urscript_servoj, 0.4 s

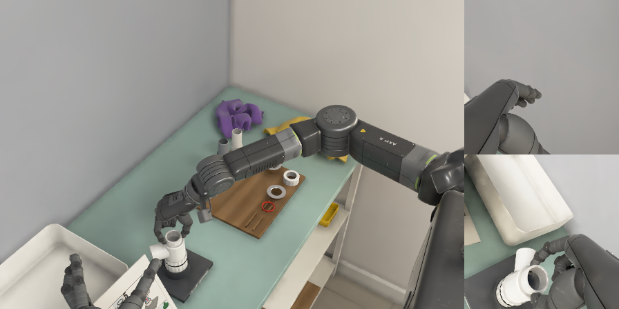R joints 85 23 -95 73 68 -49 34, 613 -54 155, 0 0 -100, 90 43 0, 16, tips 10 25 124, 30 68 126, 6 43 68, -10 40 61, -21 40 55. L joints 30 38 16 120 69 -54 88, 484 280 520, 42 -89 17, -90 -43 -1, 96, tips 15 12 123, 21 -106 124, 4 -106 125, -13 -107 122, -28 -104 102. Torso joints 364. Base. Camera 139 614 1142, 32 -68 -66, -90 -44 2
servoj([1.4877, 0.4028, -1.6665, 1.2822, 1.1880, -0.8553, 0.5872]) # right
rq_move(212) # right
set_thumb([0.010, 0.025, 0.124]) # right
set_index([0.030, 0.068, 0.126]) # right
set_middle([0.006, 0.043, 0.068]) # right
set_ring([-0.010, 0.040, 0.061]) # right
set_little([-0.021, 0.040, 0.055]) # right
servoj([0.5166, 0.6591, 0.2791, 2.0917, 1.2027, -0.9423, 1.5272]) # left
rq_move(0) # left
set_thumb([0.015, 0.012, 0.123]) # left
set_index([0.021, -0.106, 0.124]) # left
set_middle([0.004, -0.106, 0.125]) # left
set_ring([-0.013, -0.107, 0.122]) # left
set_little([-0.028, -0.104, 0.102]) # left
set_torso([0.364])
set_base([0.000, 0.000, 0.0000])

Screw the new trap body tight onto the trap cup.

servoj([1.4949, 0.3725, -1.6778, 1.3168, 1.0253, -0.9764, 0.9313]) # right
rq_move(244) # right
set_thumb([0.022, 0.055, 0.113]) # right
set_index([0.020, 0.038, 0.114]) # right
set_middle([0.006, 0.043, 0.063]) # right
set_ring([-0.010, 0.041, 0.057]) # right
set_little([-0.022, 0.041, 0.051]) # right
